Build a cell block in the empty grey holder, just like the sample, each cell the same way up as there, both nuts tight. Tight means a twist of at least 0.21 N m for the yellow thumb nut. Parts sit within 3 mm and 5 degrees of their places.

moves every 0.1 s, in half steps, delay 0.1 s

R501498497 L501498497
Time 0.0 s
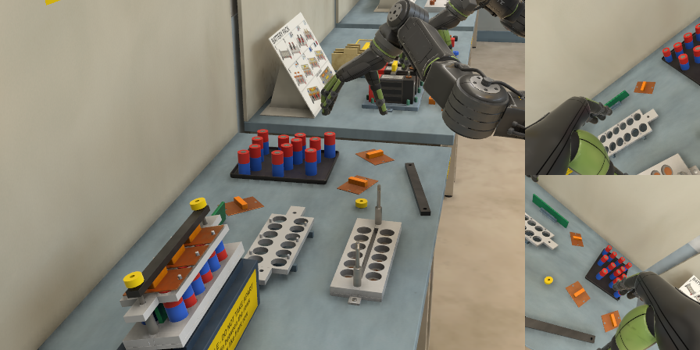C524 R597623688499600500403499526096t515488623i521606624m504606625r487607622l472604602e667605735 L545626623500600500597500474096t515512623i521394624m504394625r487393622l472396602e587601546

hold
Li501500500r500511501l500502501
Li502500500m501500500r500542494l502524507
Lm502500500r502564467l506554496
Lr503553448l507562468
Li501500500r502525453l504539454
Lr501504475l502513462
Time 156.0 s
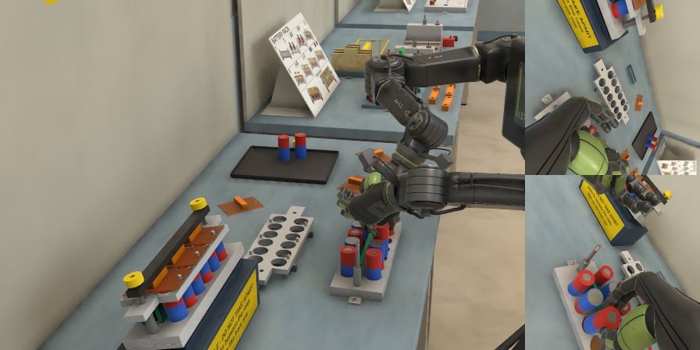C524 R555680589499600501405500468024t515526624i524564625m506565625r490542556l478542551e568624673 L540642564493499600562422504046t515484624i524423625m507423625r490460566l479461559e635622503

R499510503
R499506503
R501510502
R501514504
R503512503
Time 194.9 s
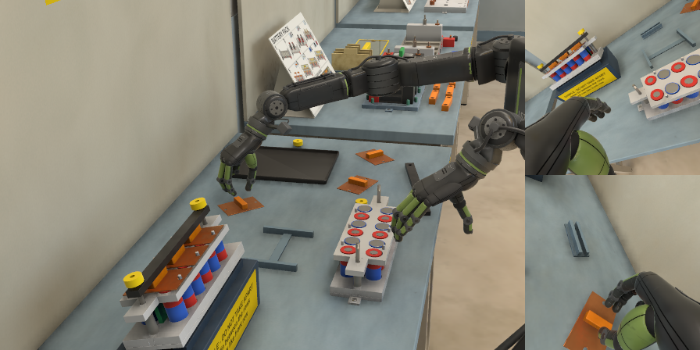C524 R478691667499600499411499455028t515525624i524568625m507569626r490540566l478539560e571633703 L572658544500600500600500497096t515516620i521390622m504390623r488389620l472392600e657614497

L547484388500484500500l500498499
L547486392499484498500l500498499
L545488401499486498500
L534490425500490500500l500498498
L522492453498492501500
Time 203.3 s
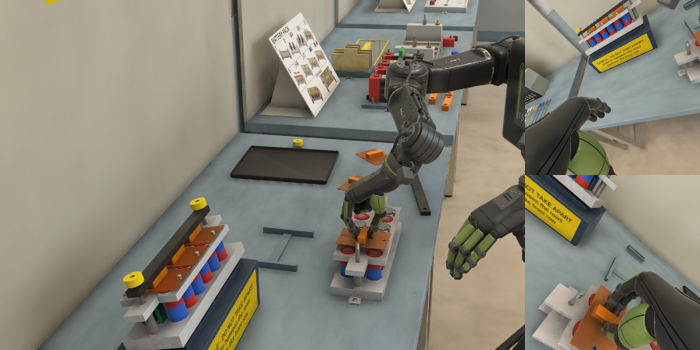C524 R545676577499600500404499528011t515534624i524560625m506559625r490543556l478542551e576621647 L587654508500600500599500514096t515516620i521390622m504390623r488389620l472392600e684621498

hold
R501496504
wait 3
R501498504
R501500504502498499500
R501504502502496499500
R503504501502496499500
R501506502502496499500
R501506502e503516497
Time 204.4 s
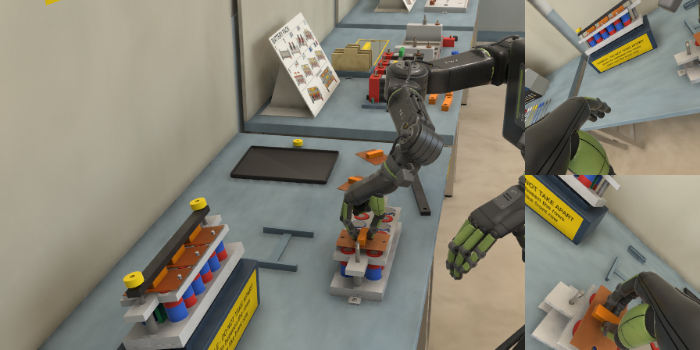C524 R545677577500600501404499526011t515534624i524560625m506559625r490543556l478542551e576621647 L587654508500600500599500514096t515516620i521390622m504390623r488389620l472392600e684621498

R501508504e503524495
R501508504e503516495
R501508504e503516495
R503504501e503510497
Re503502495
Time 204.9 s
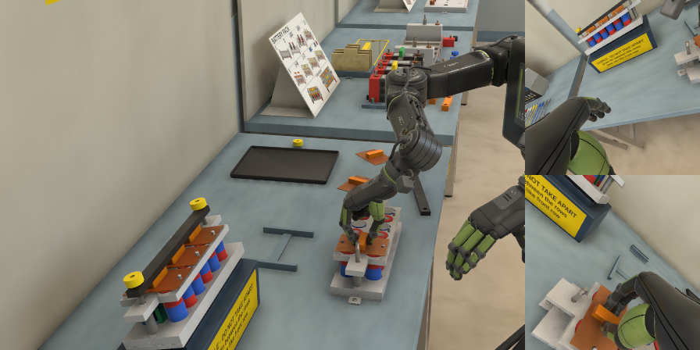C524 R544680577500600502403500525011t515534624i524560625m506559625r490543556l478542551e577625647 L587654508500600500599500514096t515516620i521390622m504390623r488389620l472392600e684621498

hold
Rt499522491m499485492
hold
R503500503t500517494i499492497m500489494
Rt500506498i500498499m501496498
Rt501499500i500501500m501501500
Rt500497500i500503500m500503500
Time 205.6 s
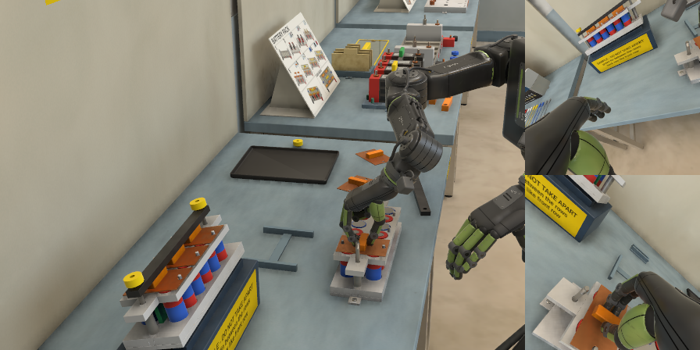C524 R545680577500600501403500525011t515534624i524560625m506559625r490543556l478542551e577626647 L587654508500600500599500514096t515516620i521390622m504390623r488389620l472392600e684621498

Rt500495500i500505500m500505500
hold
R501498502i500502500
Rt500496500i500499500
hold
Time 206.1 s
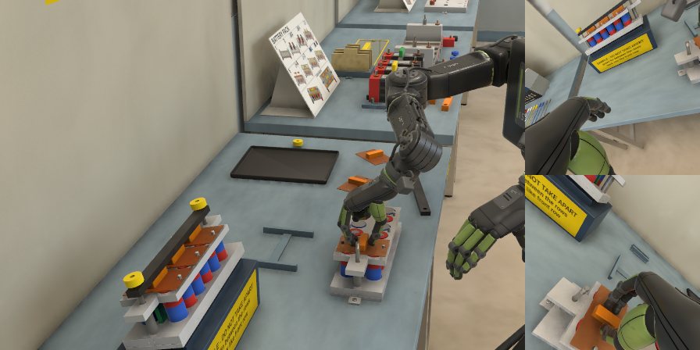C524 R544680577500600502403500525021t515530624i524565625m506565625r490543556l478542551e577626647 L587654508500600500599500514096t515516620i521390622m504390623r488389620l472392600e684621498

Rt500497501
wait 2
R503496503
R503492503
R501484502
R501466502t500501500i500501500r500500503l500500503
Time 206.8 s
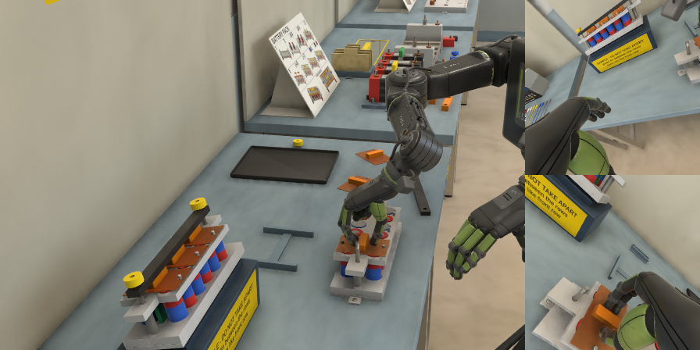C524 R545679577500600502403500525023t515527625i524564625m506565625r490543556l478542551e577625647 L587654508500600500599500514096t515516620i521390622m504390623r488389620l472392600e684621498

R501452504r500499504l501498505
R501442504r500498507l501497506
R501440502r500499504l500499503
R503452501r500500503l500500502
R503470503r500500502l500500502
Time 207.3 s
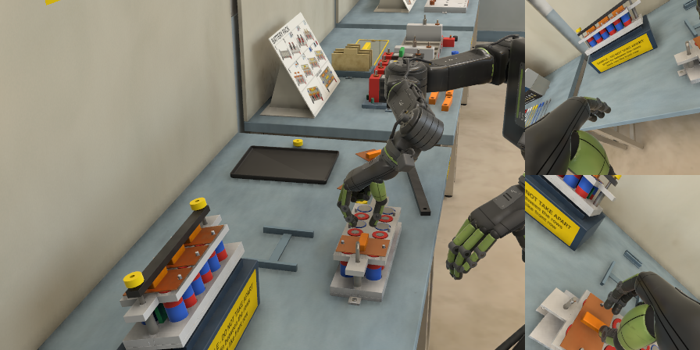C524 R544667577500600501403499525022t515528625i524565625m506565625r490541562l478540557e576619648 L587654508500600500599500514096t515516620i521390622m504390623r488389620l472392600e684621498

R501484504r500500502
hold
Rr500499501l501500501
Rr500499501
B500500499
Rr500499501l500499501 B499498490
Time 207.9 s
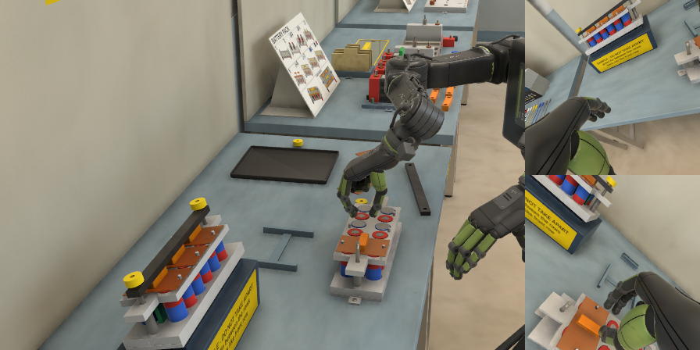C524 R544664577500600502403500525022t515528625i524565625m506565625r490541565l479540559e576618648 L587654508500600500599500514096t515516620i521390622m504390623r488389620l472392600e684621498

B497494475
Rr500500501 B496490457
B495487444
B494485437
B493485437
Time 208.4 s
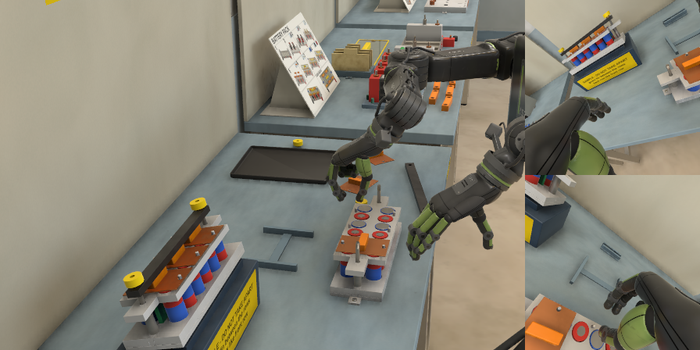C524 R539664600500600502408499539022t515528625i524565625m506565625r490540566l478539560e579618662 L572654525500600500600500500096t515516620i521390622m504390623r488389620l472392600e669621501

B494486442
B495489452
B497492467
R501498497 B498497485
hold
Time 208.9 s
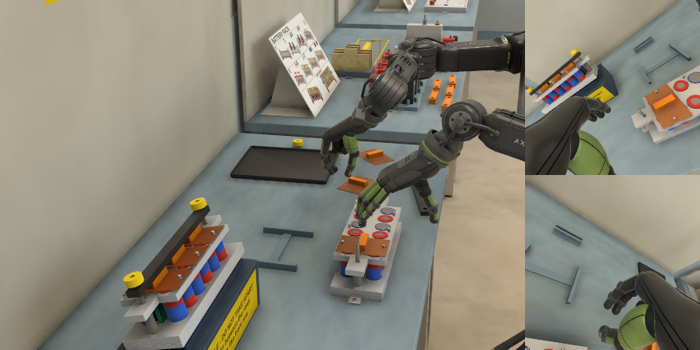C524 R538664629500600501416500554022t515528625i524565625m506565625r490540566l478539560e589618685 L556654550500600500599500483096t515516620i521390622m504390623r488389620l472392600e646621510

hold
hold
hold
hold
hold
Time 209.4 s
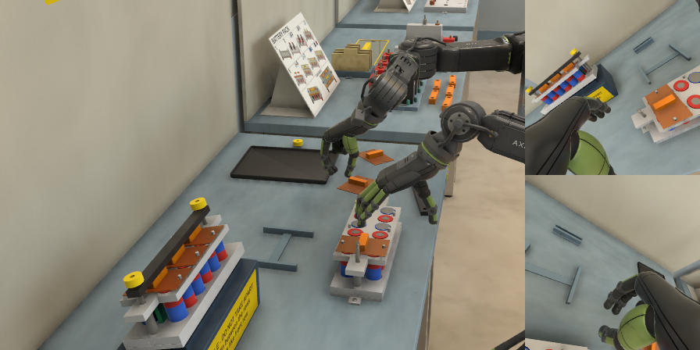C524 R537664628500600502416500554022t515528625i524565625m506565625r490540566l478539560e590618685 L557654549500600500599500483096t515516620i521390622m504390623r488389620l472392600e646621510

hold
hold
hold
hold
Lt500500501i500500501r500501500
Lt500499501i501501501m501501500r500519502l500505503
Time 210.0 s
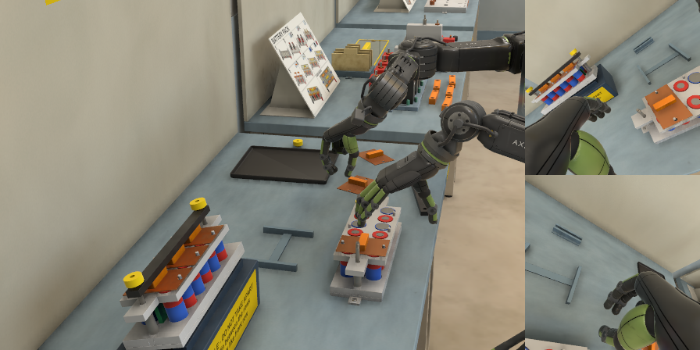C524 R538664628500600502416500554022t515528625i524565625m506565625r490540566l478539560e590618685 L556654549500600500599500483096t515516620i521390622m504390623r488389620l472392600e646621510

Lt500497502i502503502m502503501r500548492l502534507
Lt500496502i502504502m502504502r502566464l506563489
Lr502550448l507561462
Li501502501r502523456l506534456
Ll502508471
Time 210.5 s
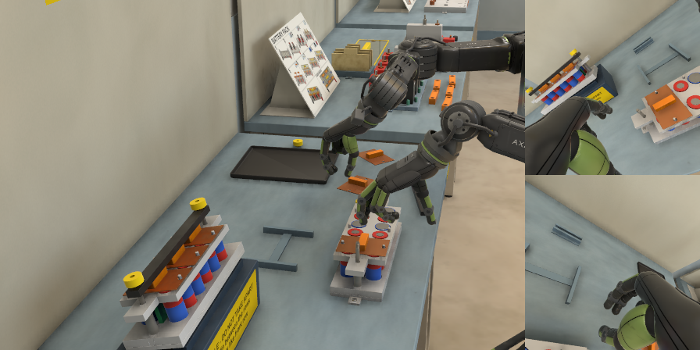C524 R537664628500600502416500554022t515528625i524565625m506565625r490540566l478539560e590618685 L557654549500600500599500483096t515513623i523393624m506393625r489456589l477454592e646621510

hold
Rt500498500i500504501m500503500 Lr500500498
R503498501500494500500 Ll501500498
R503498503500484500500m500503500 L501498504t500496501i500504501m500505500l500499497
R505498509500472500500i500501500 L502500520500508500500t500489501i500512501m500512500l500499497
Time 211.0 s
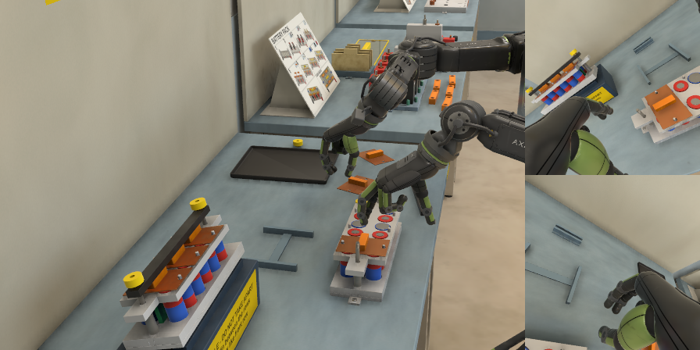C524 R537664628500600502415500553026t515526625i524567626m506567625r490540566l478539560e590618686 L557654549500600500599500483096t515512623i524394624m506394625r490460567l479462563e646621510

R508500516498460501500 L503502541500516500500i500513501m500512500
R513504538497452499500 L502506575500530500500t500487500i500512500m500512500
R519508563499450498500 L502512607500542500500t500488500i500511500m500512500
R528512584500448500500e513508628 L501516624500548500500t500487500i500511500m500512500
R533514594498448501500e526508637 L500516628501552502500t500486500i500511500m500512500
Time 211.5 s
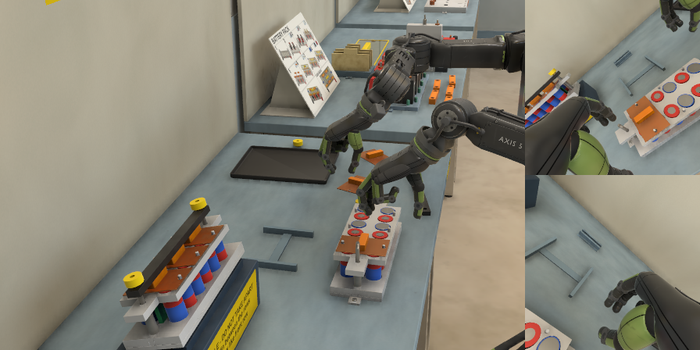C524 R540665636500600502402500518028t515526625i524568626m506568625r490540566l478539560e589619705 L556656564500600500593500463070t515496624i524411626m506410625r490460567l479461560e639619511

R534516598497448499500e539510632 L503516630501554502500t500488500i500511500m500512500
R534518596499448498500 L503518630500552500500t500490500i500512500m500512500
R532514597499448498500 L502516628500552500500t500491500i500506500m500510500e405486544
R532514597499448498500 L500516628503552501500t500498500i500506500m500505500e401486558
R532514597499448498500 L500516628503552501500t500498500m500503500e404490565
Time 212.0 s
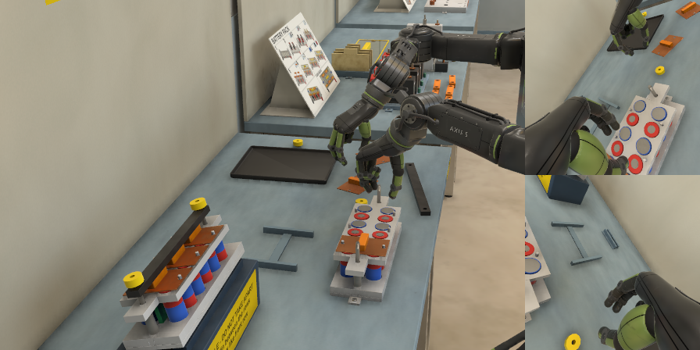C524 R547669659499600501403499474028t515526625i524568626m506568625r490540566l478539560e601622740 L556661595500600499568500427038t515480624i524427626m506427625r490460567l479461560e616616520

R532516597499448498500 L503518630500552500500t500501500i500501500m500501500
R533514599499448498500 L503516630500552500500t500495499i500503499m500503499r500499499l500500499
R533514599497448499500 L501514630503552501500t500497500i500501500m501500500l501500500
R530514597498448501500 L502518628503552501500t500496499i500503499m500502499r500500499l500500499e422514608
R531514595500446500500e558512536 L502522626501552502500t500499500i500499500m500499500r500500501l501500500e429518618
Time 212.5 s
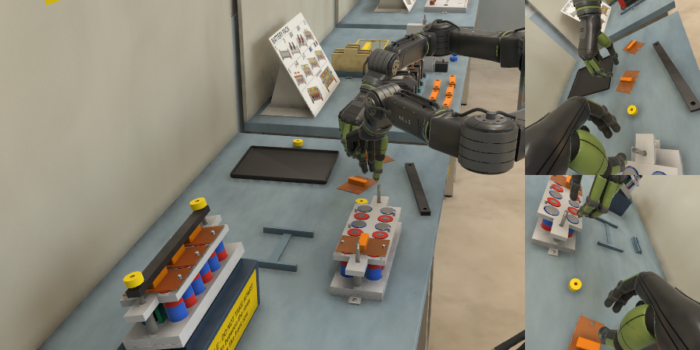C524 R555673685500600501427500432028t515526625i524568626m506568625r490540566l478539560e622625763 L555665630500600499525499403029t515476624i524432625m506432625r490460566l478461559e590616542

R531516595502446499500e549510526 L501526624501552502500e438528626
R531514595500446500500e538506519 L500530622503552501500e453536633
R533518594499446498500e530510513 L502538620502550499500e466540640
R531514595499446498500e517508507 L503536619501548502500
R530512591500448500500 L501536611501546502500
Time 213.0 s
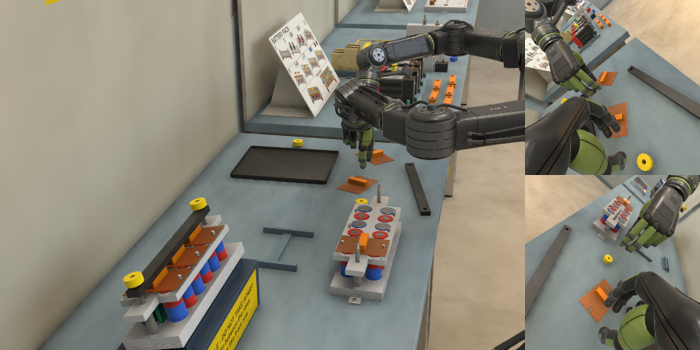C524 R564679714500600500472500404028t515526625i524568626m506568625r490540566l478539560e636628770 L555674668500600500472500404028t515474624i524431625m506432625r490460567l479461559e575623577

R531512587500450500500 L500538603501544502500
R528512577502450499500 L501542580503534501500
R523510568502448499500 L502548552503522501500
R518508547502448499500 L500544525501512502500
R509508522504452499500 L500532506
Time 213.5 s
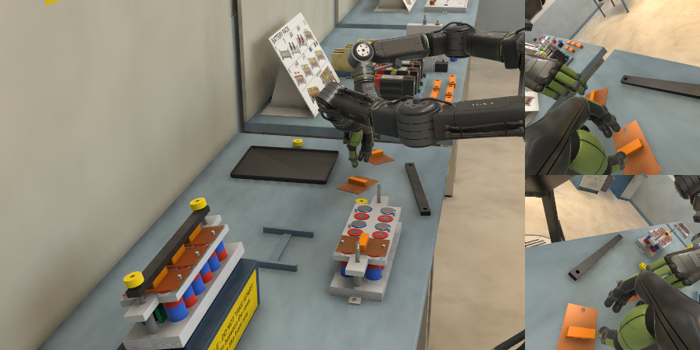C524 R571683737499600499518499402028t515526625i524568626m506568625r490540566l478539560e637629770 L555686693500600500441500420028t515474624i524431625m506432625r490460567l479461559e579632613

R504518505504462499500 L501516497
R502532499502474499500e474506485 L503506495
R504534499502486499500
R502526499
R501516497
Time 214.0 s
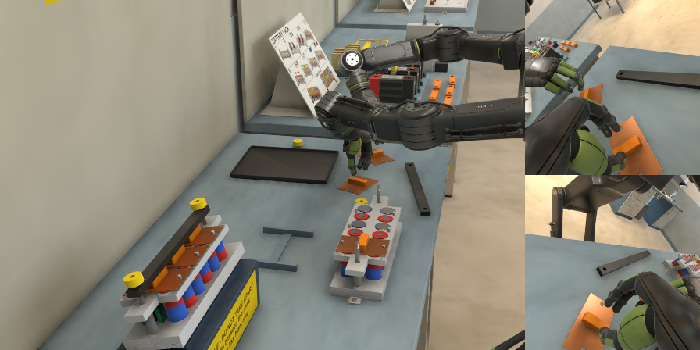C524 R573689740500600499546500411028t515526625i524568626m506568625r490540566l478539560e631631767 L555691693499600500439500421028t515474624i524431625m506432625r490460567l479461559e580635616

hold
R503498497
hold
hold
hold
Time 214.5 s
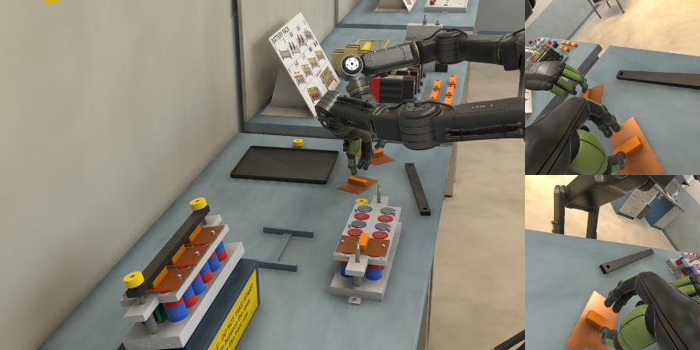C524 R573692741500600500547500412028t515526625i524568626m506568625r490540566l478539560e631632767 L555691694499600500439500421028t515474624i524431625m506432625r490460567l479461559e580635616

R501496497
R500496494 L502496493
hold
hold
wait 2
L503508497
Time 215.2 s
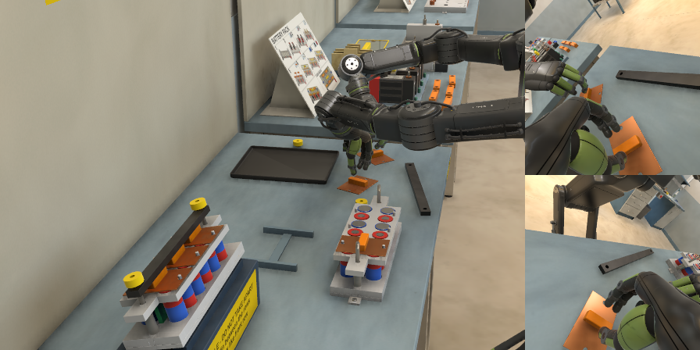C524 R572691740500600500547500412028t515526625i524568626m506568625r490540566l478539560e630632767 L554691693499600500439500421028t515474624i524431625m506432625r490460567l479461559e580635616

L503520497
L501530497
L501534497
L504528499
L503516497
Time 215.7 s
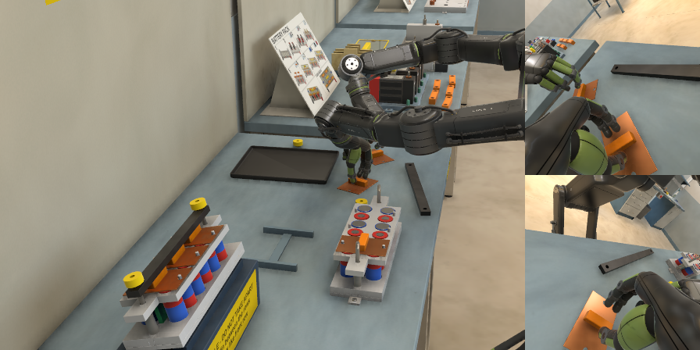C524 R572691740500600500547500412028t515526625i524568626m506568625r490540566l478539560e630632767 L554698693499600500439500421028t515474624i524431625m506432625r490460567l479461559e581638617

L503506497
hold
Lt500497500i500501500m500501500r500500499
Lt501487497i499506499m500506498r500500497l500500498
Lt502475492i499512497m500511496
Lt503471489i498515496m500514495r500500497l500500497
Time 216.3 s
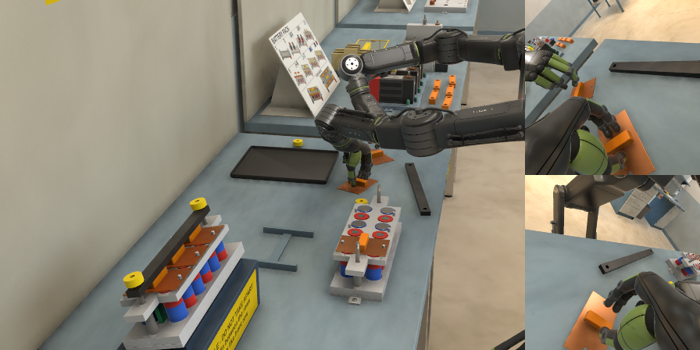C524 R572691740500600500547500412028t515526625i524568626m506568625r490540566l478539560e630632767 L554700693499600500439500421027t515473624i524432625m506432625r490460566l479461559e582639618

L503498497t502478491i499512496r500500497
Lt502478491i498512496m499512496r500500497l501499498
Lt502477490i499513496r500500497l501499498
Lm499513495r500500497l501499498
Lt503476489i499514496l500500498
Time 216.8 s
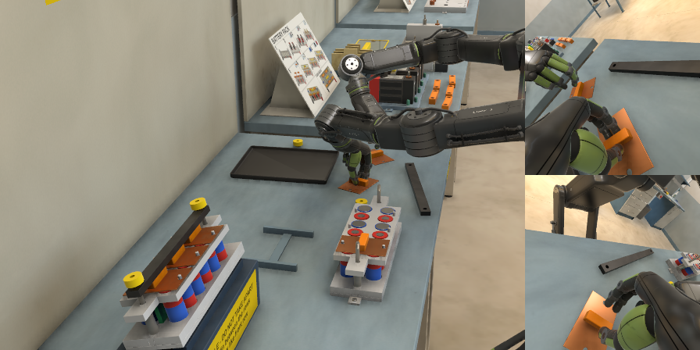C524 R572691740500600500547500412028t515526625i524568626m506568625r490540566l478539560e630632767 L554700693499600500439500421010t516463622i523438624m506438624r490460561l479460555e582639618

Lt503477490i498513496r500499497l500500498
L503490497t502478491i498512496m500511496l500500498
L503480495500498500500t502479492i498511496r500499498l500499498e495486497
L499464485502492499500t502480492m500510496r500499498e483478474
L499452473500486500500i498510497
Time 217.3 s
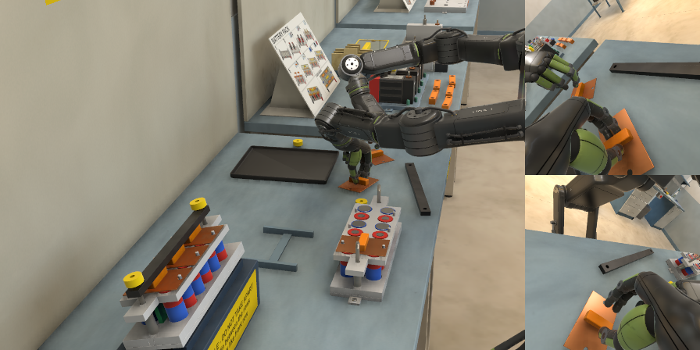C524 R572691740500600500547500412028t515526625i524568626m506568625r490540566l478539560e630632767 L554698693499600500439500420010t516464623i524438625m507438624r490459558l479459552e581638617

L500448454500476500500t502481493r500499499l500499499
L500448441500468500500m499510496r499498499
L498452431500464500500t501482493
L498452431500462500500
L500454430502462499500e498460404
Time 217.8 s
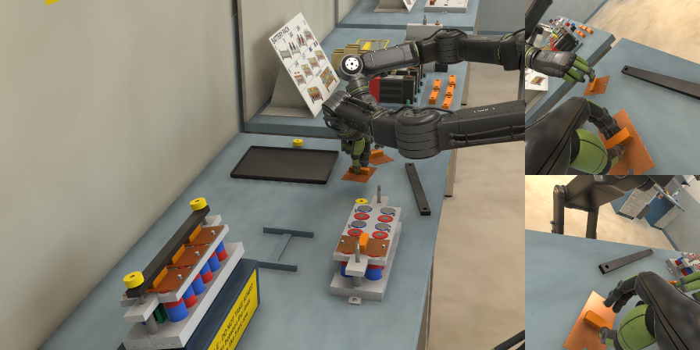C524 R572691740500600500547500412028t515526625i524568626m506568625r490540566l478539560e630632767 L554686681499600500460499408011t517464623i523438625m507438624r490457556l478458551e575631594

L501452432501462497500
L498452431499462498500
L498452431499462498500
L498452429500462500500
L498454431500462500500
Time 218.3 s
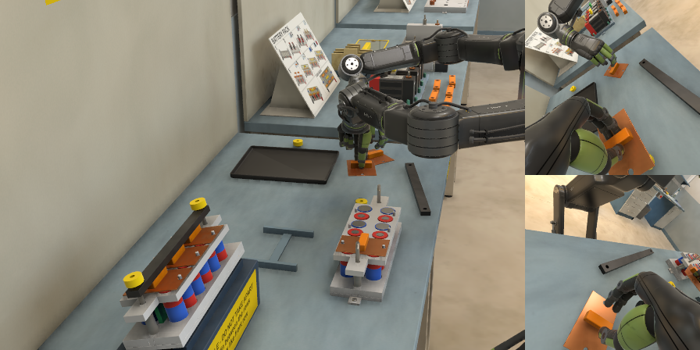C524 R572691740500600500547500412028t515526625i524568626m506568625r490540566l478539560e630632767 L553674663500600500495500400011t517464623i523438625m506438624r490457556l478458551e577620569

L498454431499462498500e529456434
L498456431499462498500e531462439
L498466431500462500500e533474441
L498478431500462500500e534482444
L498490431500462500500e536486448
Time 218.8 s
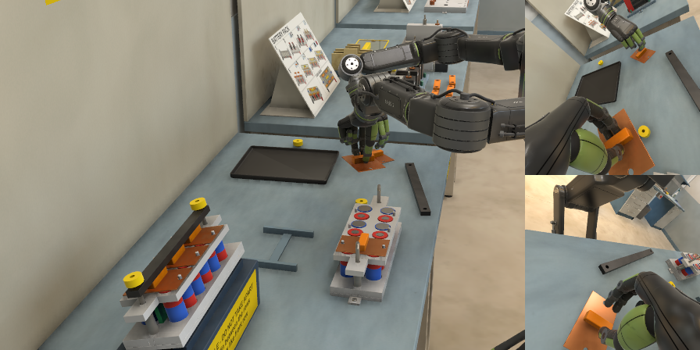C524 R572691740500600500547500412028t515526625i524568626m506568625r490540566l478539560e630632767 L552663645499600501530501405011t517464623i523438625m506438624r490457556l478458551e585610550

R501498497 L498500431500462500500e536494450
L498502431499462498500e536498455
L496502432500462500500e537498458
L498504431498460501500
L498502431498460501500
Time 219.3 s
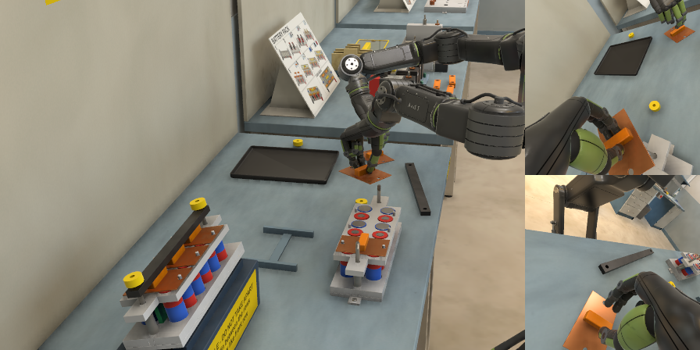C524 R572692740500600500547500412028t515526625i524568626m506568625r490540566l478539560e630632767 L551663626500600501562501421011t517464623i523438625m506438624r490457556l478458551e595609537

L499500433500462500500
L498504431500462500500
L498504431500462500500
L499504433499464498500
L498506437499466498500
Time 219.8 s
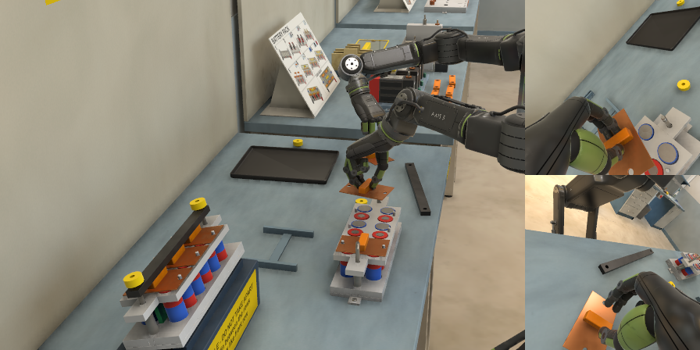C524 R572691740500600500547500412028t515526625i524568626m506568625r490540566l478539560e630632767 L550664608499600501586501449011t517464623i523438625m506438624r490457556l478458551e606611526

L498512444498468501500
L500528462498478501500
L501542479500488500500e505508496
L501542491500494500500t500483493
L501534497
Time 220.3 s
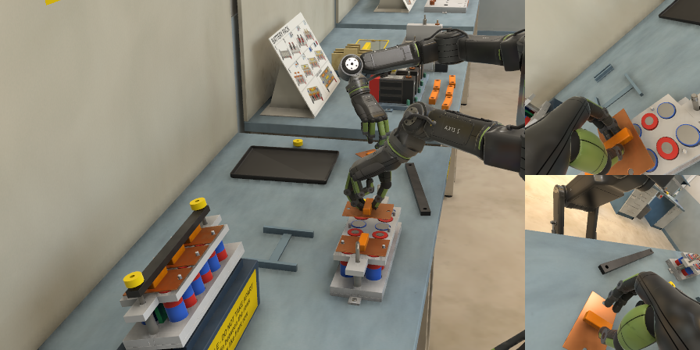C524 R572691740500600500547500412028t515526625i524568626m506568625r490540566l478539560e630632767 L550669596500600501595501470011t517464623i523438625m506438624r490457556l478458551e612614522

L503522501
hold
L502498499
hold
hold
hold
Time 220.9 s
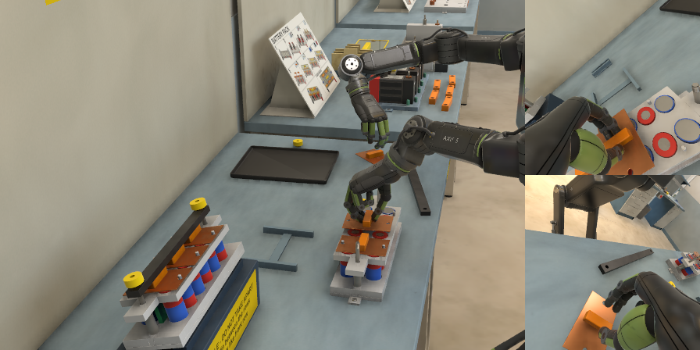C524 R572691740500600500547500412028t515526625i524568626m506568625r490540566l478539560e630632767 L549676595500600501596501472011t516464623i523438625m506438624r490457556l478458551e611616522

hold
L503498501
Li499509497
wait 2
L502498499501502502500
L504498499
L506500498499504503500
L506502500499504503500
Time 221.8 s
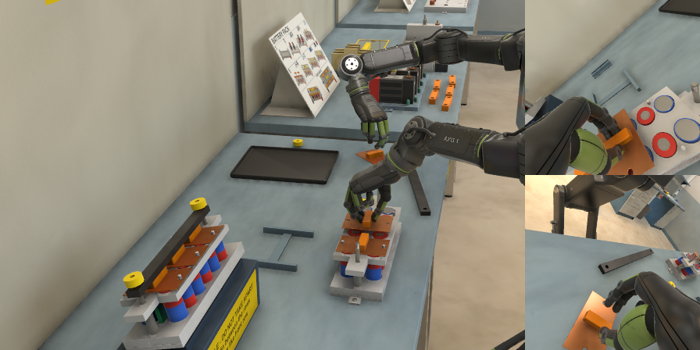C524 R572691740500600500547500412028t515526625i524568626m506568625r490540566l478539560e630632767 L550676595499600501596501471011t516464623i523438625m506438624r490457556l478458551e612616522

L506504500
L504506499501502502500
L502508499
L502510499
L502508499
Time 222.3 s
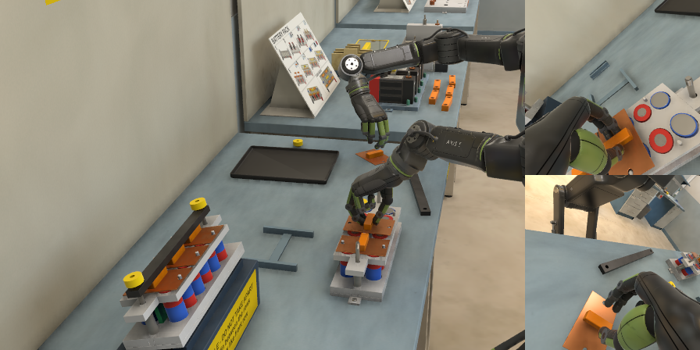C524 R572691740500600500547500412028t515526625i524568626m506568625r490540566l478539560e630632767 L550678595497600501595503468011t516464623i523438625m506438624r490457556l478458551e612617522

L502506499
L502502499
hold
hold
R502506499 L502500499t500491497i500505499m499505498
R502518499 Lt500499500i500500501m500501500
